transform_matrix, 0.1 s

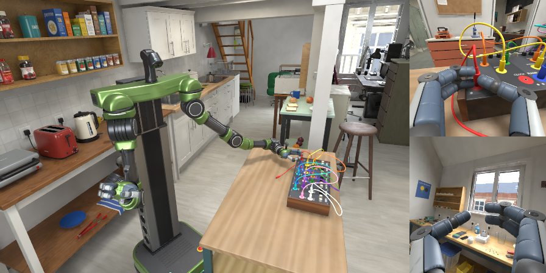R 509 -474 444, 69 -52 50, -68 -70 22, 22, tips 0 -20 130, 12 19 130, -12 19 131. L 536 748 82, 97 22 -5, 22 -97 -11, 2, tips 0 8 125, 12 -11 130, -12 -11 130. Base. Camera 1152 -690 877, -68 62 -39, 69 72 -5
right matrix: -0.234 -0.682 0.692 0.509 0.491 -0.698 -0.522 -0.474 0.839 0.218 0.498 0.444; gripper: 0.022; thumb: 0.000 -0.020 0.130; index: 0.012 0.019 0.130; middle: -0.012 0.019 0.131
left matrix: 0.076 0.217 0.973 0.536 -0.095 -0.970 0.223 0.748 0.993 -0.109 -0.053 0.082; gripper: 0.002; thumb: 0.000 0.008 0.125; index: 0.012 -0.011 0.130; middle: -0.012 -0.011 0.130
base: 0.000 0.000 0.000

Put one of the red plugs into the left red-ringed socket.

right matrix: -0.234 -0.682 0.693 0.510 0.494 -0.697 -0.520 -0.472 0.838 0.221 0.499 0.445; thumb: 0.000 -0.020 0.129
left matrix: 0.086 0.217 0.973 0.533 -0.076 -0.972 0.223 0.745 0.993 -0.093 -0.067 0.061; gripper: 0.000; thumb: 0.000 -0.010 0.112; index: 0.012 0.005 0.119; middle: -0.012 0.007 0.118
